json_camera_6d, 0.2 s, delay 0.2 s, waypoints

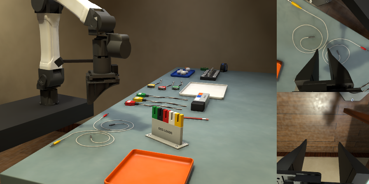R -360 181 435, 1 98 21, 42 -20 89, 75. L -158 26 951, -1 96 26, -24 -26 94, 21. Camera 1160, 2 -97 -23
{"right": {"position": [-0.360, 0.181, 0.435], "rotation": [-0.907, -0.079, 0.414, 0.421, -0.197, 0.885], "gripper": 0.075}, "left": {"position": [-0.158, 0.026, 0.951], "rotation": [-0.971, 0.053, -0.235, -0.240, -0.258, 0.936], "gripper": 0.021}}

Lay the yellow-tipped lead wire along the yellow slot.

{"right": {"position": [-0.360, 0.181, 0.435], "rotation": [-0.907, -0.079, 0.414, 0.421, -0.197, 0.885], "gripper": 0.075}, "left": {"position": [-0.159, 0.050, 0.956], "rotation": [-0.927, 0.092, -0.364, -0.376, -0.244, 0.894], "gripper": 0.021}}
